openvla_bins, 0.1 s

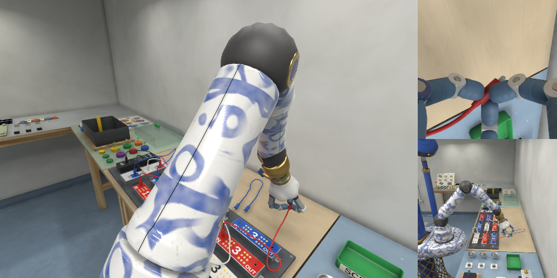R 271 226 670, 41 75 52, 91 -37 -19, 9, tips 0 -12 132, 10 5 128, -10 9 132. Base. Camera 538, 1 -93 -37

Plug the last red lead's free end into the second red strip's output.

118 117 130 108 108 111 0 128 128 128 127 128 127 128 128 128 128 128 128
